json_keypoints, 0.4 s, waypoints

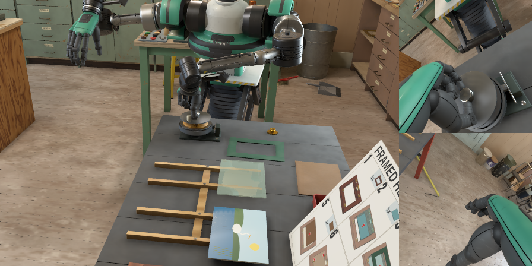R 489 -348 244, 0 0 -100, 100 0 0, 96, tips 15 -12 123, 21 106 124, 4 106 125, -13 107 122, -28 104 102. L 449 -4 68, 0 1 -100, 96 29 0, 11, tips 17 -29 107, 17 -66 108, 6 -43 74, -10 -41 66, -21 -39 59. Base. Camera 1649 354 644, -86 -24 -45, -28 96 3
{"right": {"points": [488.7, -348.0, 364.4, 430.6, -348.1, 244.4, 546.6, -348.0, 244.3], "thumb": [14.9, -12.0, 123.1], "index": [21.1, 105.6, 124.2], "middle": [3.9, 106.3, 125.3], "ring": [-12.6, 106.7, 121.6], "little": [-28.2, 104.3, 102.2]}, "left": {"points": [449.9, -5.0, 188.0, 464.0, 0.7, 68.0, 434.8, -8.3, 68.0], "thumb": [17.3, -29.0, 106.9], "index": [17.4, -66.0, 107.9], "middle": [6.3, -43.2, 74.4], "ring": [-9.9, -40.7, 66.1], "little": [-20.9, -39.3, 59.4]}, "base": [0.0, 0.0, 0.000]}

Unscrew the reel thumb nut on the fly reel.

{"right": {"points": [489.0, -347.7, 364.2, 430.9, -347.8, 244.3, 546.9, -347.7, 244.2]}, "left": {"points": [451.6, -2.7, 187.3, 457.7, 5.3, 67.3, 443.5, -8.8, 67.3], "thumb": [18.2, -35.8, 103.2], "index": [18.9, -55.8, 103.7], "middle": [6.3, -43.3, 69.9], "ring": [-9.9, -40.7, 62.0], "little": [-20.0, -39.3, 56.0]}, "base": [-0.3, -0.2, -0.001]}
